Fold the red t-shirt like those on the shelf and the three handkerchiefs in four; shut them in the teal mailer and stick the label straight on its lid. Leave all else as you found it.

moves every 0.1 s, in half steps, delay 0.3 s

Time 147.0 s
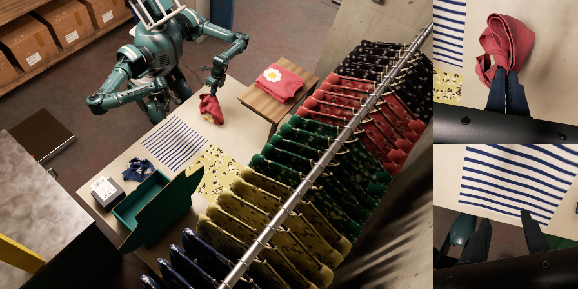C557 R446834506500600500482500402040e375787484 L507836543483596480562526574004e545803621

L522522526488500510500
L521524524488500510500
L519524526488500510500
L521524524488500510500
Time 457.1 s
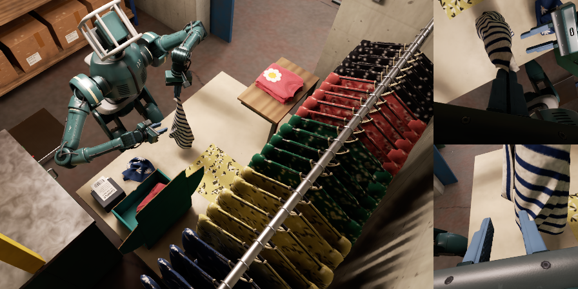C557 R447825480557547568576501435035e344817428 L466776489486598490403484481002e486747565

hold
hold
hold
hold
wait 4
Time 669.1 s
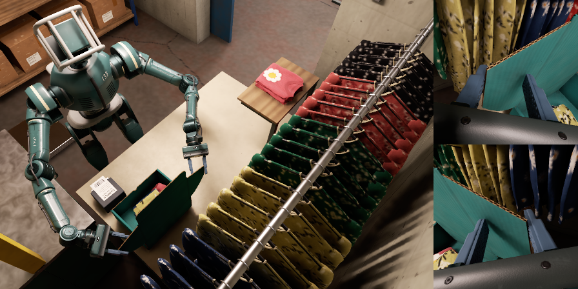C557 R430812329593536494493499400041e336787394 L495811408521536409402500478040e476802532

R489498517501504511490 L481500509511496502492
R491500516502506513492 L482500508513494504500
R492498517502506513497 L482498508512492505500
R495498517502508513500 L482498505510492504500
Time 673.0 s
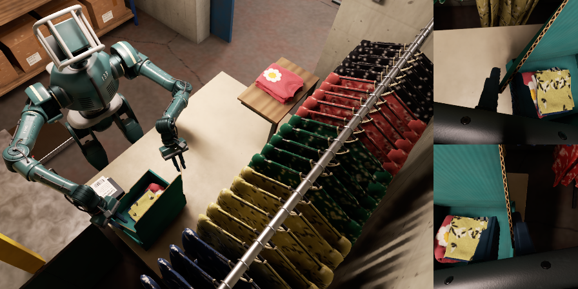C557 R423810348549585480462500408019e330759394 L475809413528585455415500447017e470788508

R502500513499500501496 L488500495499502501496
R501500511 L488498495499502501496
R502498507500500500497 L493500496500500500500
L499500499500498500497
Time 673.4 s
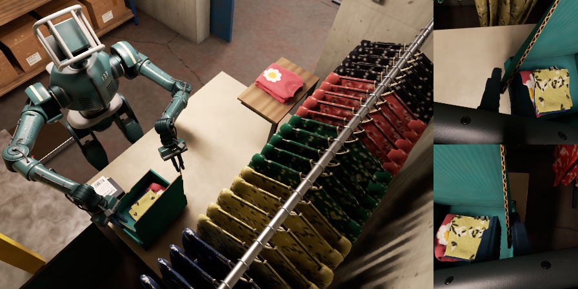C557 R423810349548585479461500408012e329758394 L473809412528585455415500448012e470788507

R501498501500500500497 L500500500
L501498501500500500497
R499500501499498499500
hold
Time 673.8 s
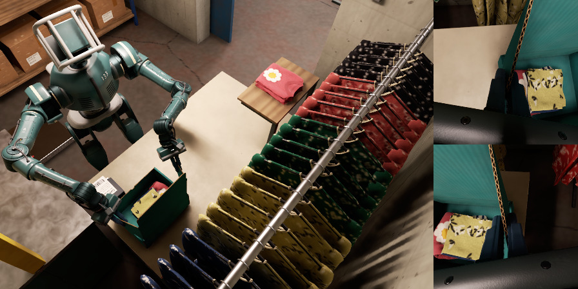C557 R423810350548585479461500408004e329758394 L473809411527585454415499448004e469788506

hold
hold
L500500500503500500506
hold
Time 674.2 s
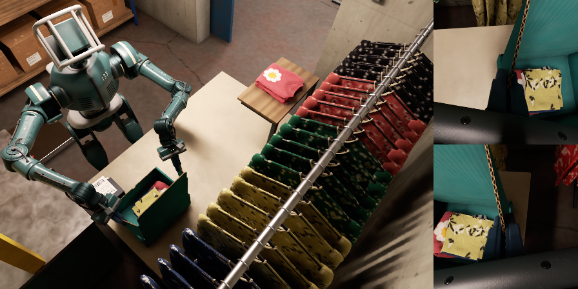C557 R423810350549585480462500408003e329758394 L473809411527584454415499448003e470788507

hold
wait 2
R503498503499506501500 L496500499501492499500
R503498506499512501500 L494500497503486497500
R505500507496516502500 L493498496503486497500
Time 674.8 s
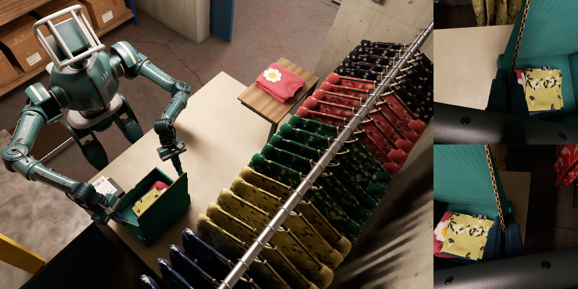C557 R423810350549585480462500408003e329758394 L473809411527585454414499448003e469788506

R505500507496516502500 L493498496503486497500
R505500507496514502500 L493500496504484498500
R503498506497514503500 L494500495504484498500
R503498506497514503500 L494500495504484498500
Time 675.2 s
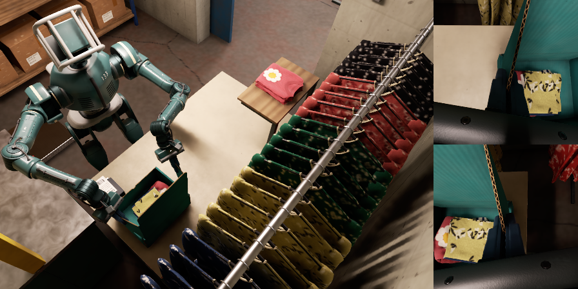C557 R424810352546585474452500412003e330756395 L471809410532585458420501440003e467787503

R503500506496516502500 L494498495503486497500
R505500507496516502500 L493498496503486497500
R505500507497514500500 L494500495503484497500
R505500507497514500500 L493500493503484497500
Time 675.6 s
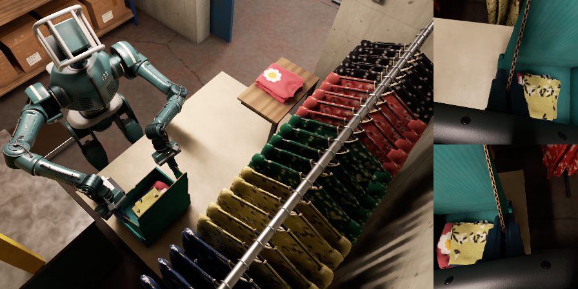C557 R425810353542585469443498418003e332754395 L469809409537585463428502431003e465786499

R502500507494516500500e515482508 L491500495503484497500
R500502508494514500500 L491502498500486497500
R499502510494512497500 L490502502498488496500
R493506510491510495500 L487504505497490492500e499498499
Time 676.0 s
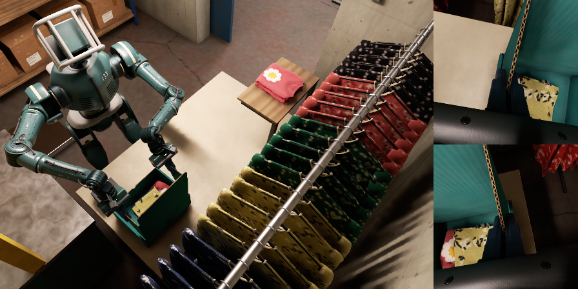C557 R426810355539585463434498425003e334751397 L468809407543584468436503423003e461786495

R488508510488506492500 L485508508494494489500
R486510509487504491500 L486510512492498488500
R486510509488502489500 L486510512492498488500
R486510509490502491500e471512493 L486510512492498488500
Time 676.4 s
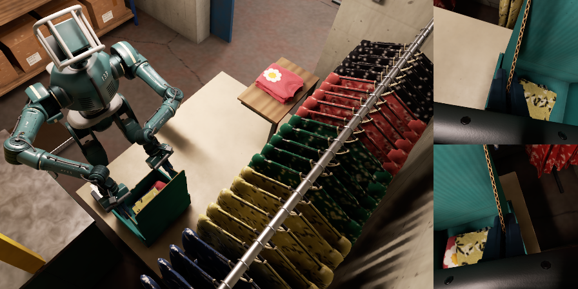C557 R425811358540581457429497430003e331749397 L465810408549581467442503419003e461786495

R485510508490502491500e473518491 L486510512492498488500
R485510508487502491500 L488512513492498488500
R486510509487502491500 L488512513492498488500
R486512509488502489500 L489512512492498488500
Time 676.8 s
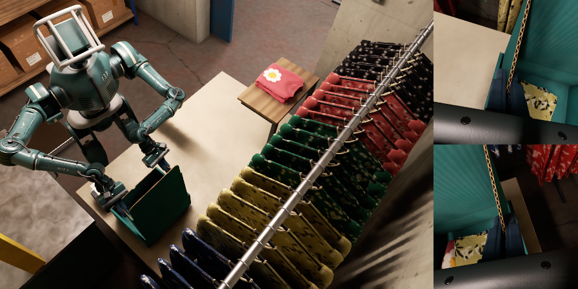C557 R422814360547574451429499430003e325752395 L462813411556574462442502419003e463790498

R486514506488502489500 L488512510492498488500
R486514506490502491500 L488514510492498488500
R488512508490502491500 L489514512492498488500
R488514508490502491500 L489514512492498488500
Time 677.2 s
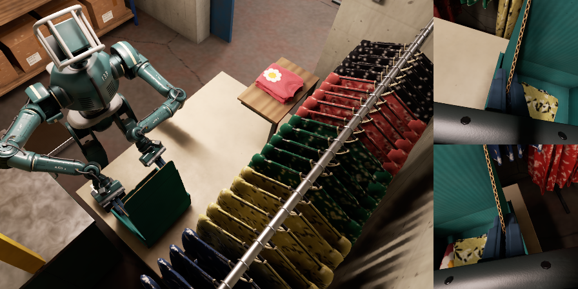C557 R419816363553565446429500430003e319755394 L459816413562565456442501418003e464794500

R488516508488504489500 L489514512492498488500
R488516508488504489500 L491514510491498486500
R489514506490502491500e491518498 L492514509492498488500
R492508503 L495508506495498493500
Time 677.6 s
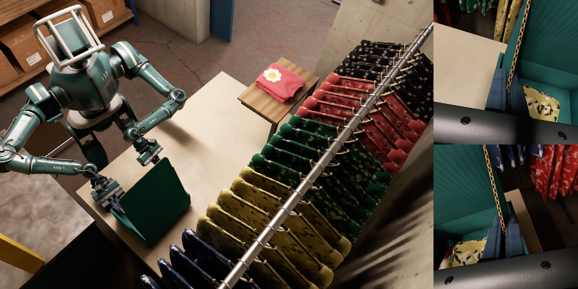C557 R417819365558556441429501430003e315761393 L457819415567556452442500419003e464797502

hold
hold
hold
hold
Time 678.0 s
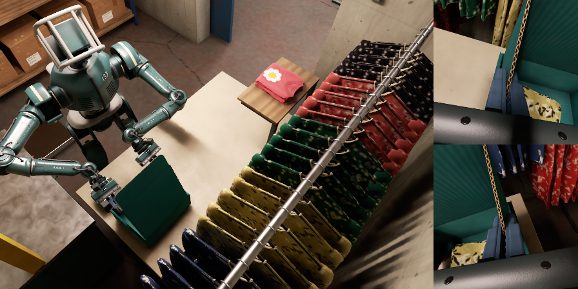C557 R415821366561551439429501429003e313763393 L455821416570551450442499419003e464799503

R494508500494504497500 L496506504497498494500
R490514502491506492500 L493512507494496489500
R489518503490506491500 L492514509492496488500e496508499
R489516503490504491500 L493514507492496488500e496508499
R489516503491504492500 L495514509491498489500e496508499
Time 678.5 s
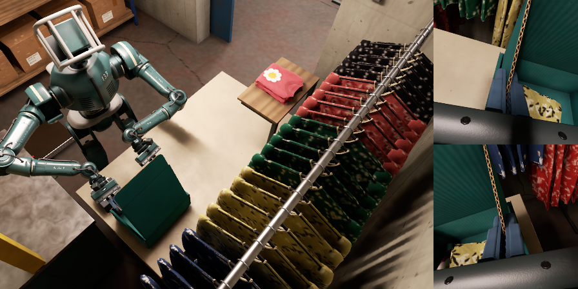C557 R414822367562547437429501430004e312766392 L454822417571547448442499419003e464800503

R489516503491504492500 L493516510491498489500
R489516503490504491500 L495516509491498489500
R489518503490504491500 L493516507491498486500
R490518502490504491500 L495516509492498488500
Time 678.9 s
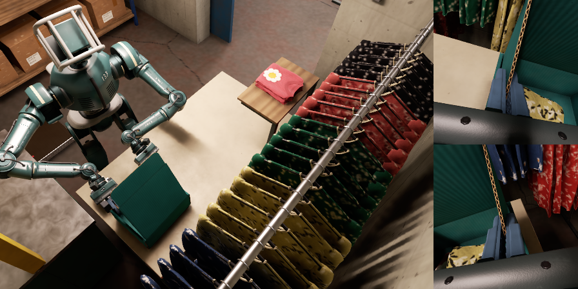C557 R413826368566538434429502430004e310771392 L453826419575538445441498419003e463802504

R490518502490502491500 L496516507491498489500
R492518500490502491500 L496516507491498489500
R492516500491504492500 L496516507491498489500
R493510499493504496500
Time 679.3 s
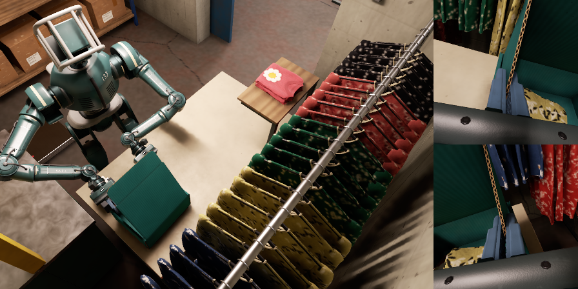C557 R411829370569527433430502429004e309777392 L451829420577527442441498420003e462805504

L500502503
hold
hold
R497500494499502501500 L503500503500498497500
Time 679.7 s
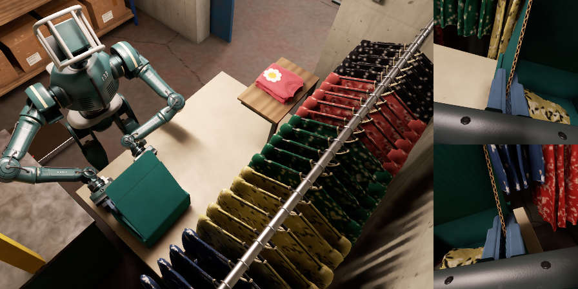C557 R410831370570522432430502428004e309781392 L451832421578521441440498420003e462807505

R495500493496500502500 L503500506501500496500
R495500493496500502500 L503500506503502497500
R495498493497500503500 L504498504503502497500
hold
L503500503
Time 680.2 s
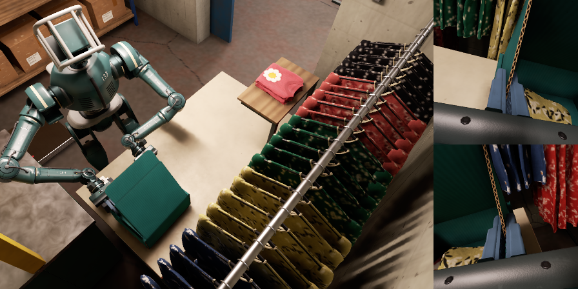C557 R409832370572521434432500427004e308781392 L451832421577521440438500421003e463806506

hold
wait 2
L485488519503502506516e507490504
L468478533508504512512e512486508
R498498496499506499506 L459468536512504519500
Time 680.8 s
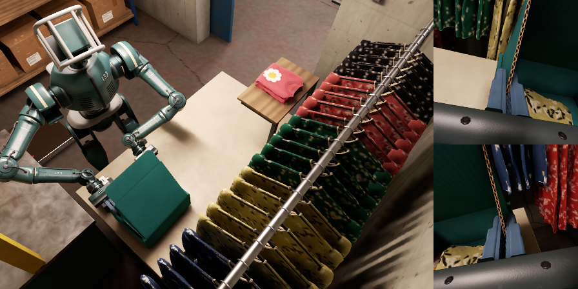C557 R409832370573521435433499426004e307780393 L451832421577521439438501422003e463806506

R501498499497504500506 L465464530517504523500
L477462522515508525500
R501500501 L485462519514512526500
L488462516513512528500
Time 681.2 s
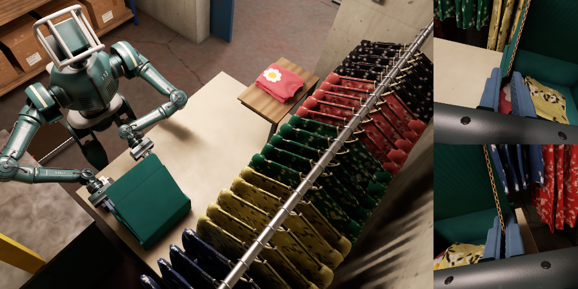C557 R409831369571522433431499427003e308780393 L444825428571536439435499424015e465803507

L488460513513512528496e519478518
L486458512514512526500e516472509
L485456508514510526496
L484450499517506526497
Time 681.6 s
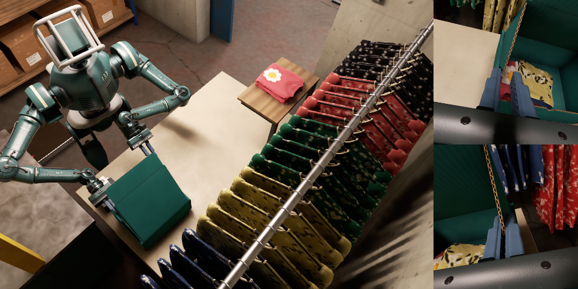C557 R409831369571522433431498427003e308780392 L441817432555556438429493430015e469799512

L481446491519502523500e494454468
L478444488518500522497e496430466
L478442488518498522500e496418469
Re503498500 L478444488521500522500e495416473
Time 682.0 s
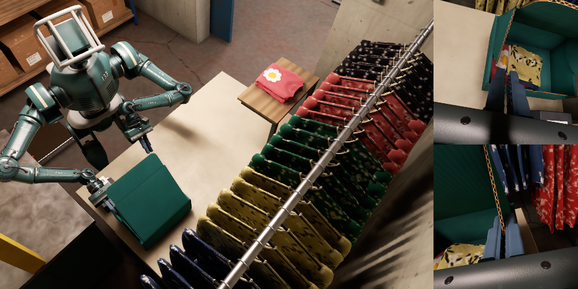C557 R409831369571522433431498427003e308780393 L437806432540572444427487432006e470792508

Re504492498 L478446483519500520500e486416477
L480454468518498513500e476418470
L484466455519496509500e466422466
L485468448517496508500e457434461
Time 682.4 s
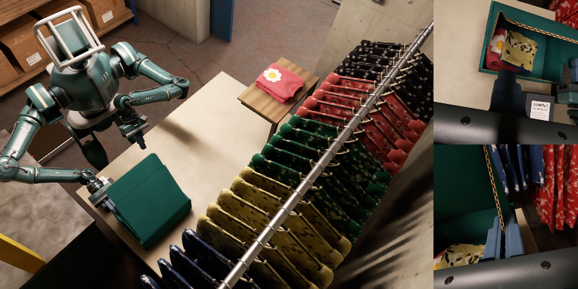C557 R409831369571522433431498427003e308779392 L432793429527585455430486430000e468773502

L486470450516496506500e450444460
L491478448516496506500e449458461
L498488446514496505500
L509504443513496506500
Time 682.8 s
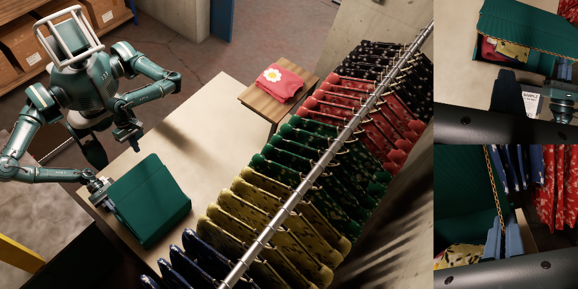C557 R409831369571521433431498427003e308779392 L429786419523592468433492426000e459758494

L517518443512498505500
L520524442511498502500
L517522445511498502500
L511514467
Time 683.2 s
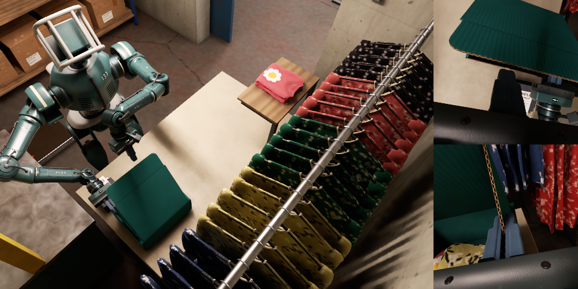C557 R409831369571521433431498427003e308779392 L430786407520596479435497424000e447756485

L505506488
hold
hold
hold
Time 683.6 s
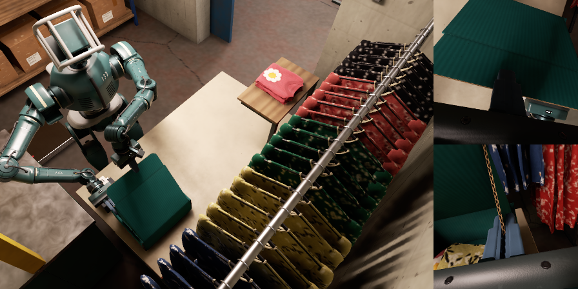C557 R409831369571521433432498427003e308779392 L432789399519597484435500424000e437756479

L499512501
L494522503
L490524505
L486522509
L486522512
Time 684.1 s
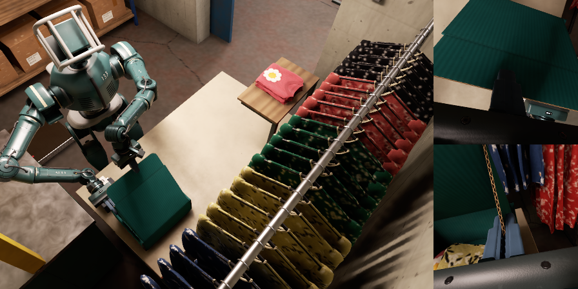C557 R409831369571521433431498427003e308779392 L432791400519597484435500424000e438758479

R501498499500500500500 L486524512
L489528509499500499500
L490530508498500496500
L492530506497502494500
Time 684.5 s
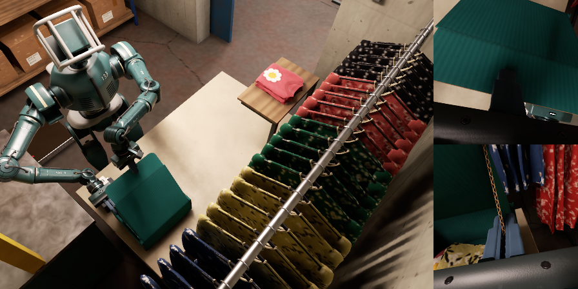C557 R409832369571521433432498427003e308780392 L429795401519597484436500423000e442761480

L493530505494502495500
L496530504494500495500e516508509
L494532503494500492500
L494532503492500488500
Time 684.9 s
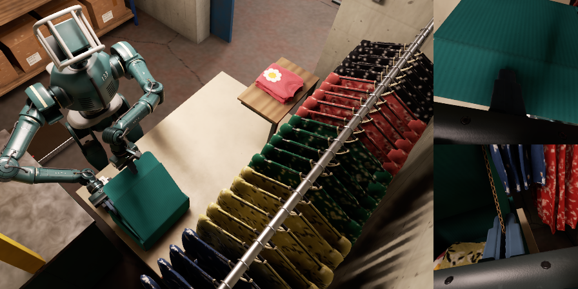C557 R409832369572521433432498426003e308780392 L428801403523595481435500424000e445764481

L494532503488500486500
L497530503487500485500
L499528501487502485500
L497520500492502490500
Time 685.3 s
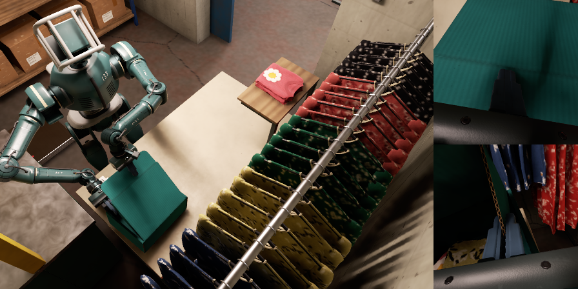C557 R409832369572521434432499426003e308779392 L427806403530592475436500424000e447765483

hold
hold
hold
hold
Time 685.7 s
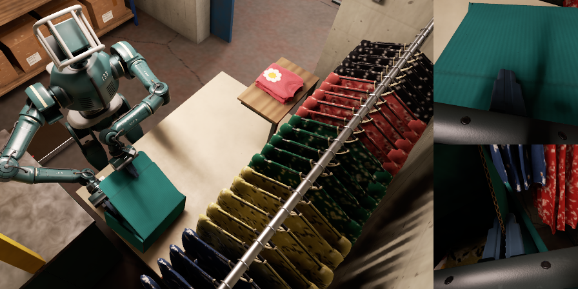C557 R409832369572521433432499426003e308779392 L427810403538586467435500424000e449767483

L499498501503500503500
L500492503
L503486503503500503500
R500500500 L506482503503500503500
L507482501503500503500
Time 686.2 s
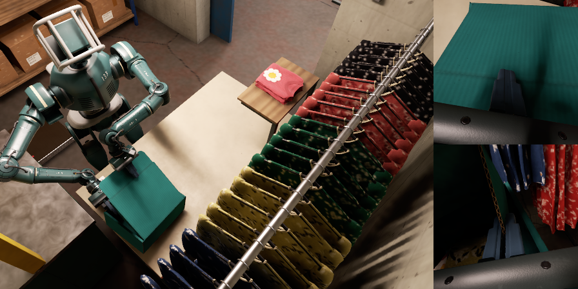C557 R409832369572521433432499427003e308779392 L427809404538587468435500424000e449766483

L509484502
L507484504503500503500
L506482503
L507484501502500504500
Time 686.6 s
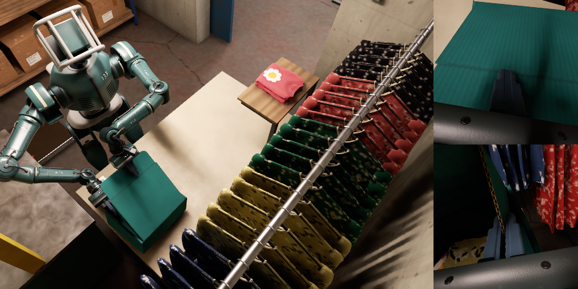C557 R409832369571522433432498427003e308779392 L428806404536588470435500424000e449765484

L509484502502500504500
L509484502503500503500
L507484501
R500498500 L507484501503500503500
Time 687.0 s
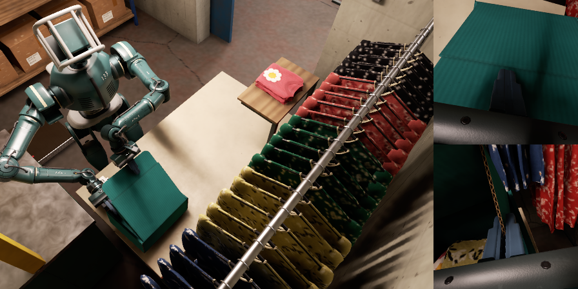C557 R409832369571522433432498427003e308779392 L430802405533590471435500424000e450763485

L507484501
L506484503503500503500
L506484503503500503500
L506484503
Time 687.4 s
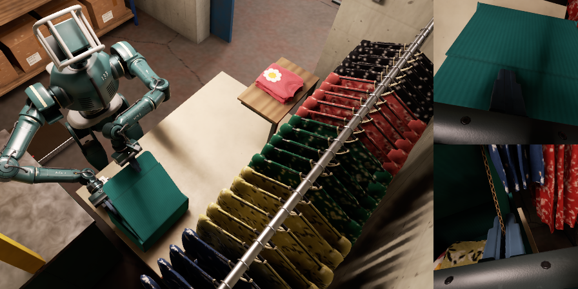C557 R409832369571522433432498427003e308779392 L432799405532591473435500424000e450762485

L506484503501500501500
L506482503502500504500
L506482503502500504500
L506484503503500503500
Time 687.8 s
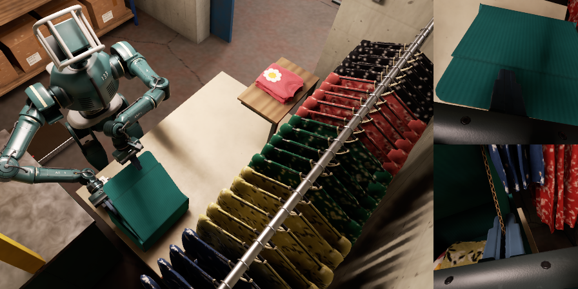C557 R409832369571522433432498427003e308779392 L433795406530592475435501424000e450760485

L506486503
L503492503
hold
hold
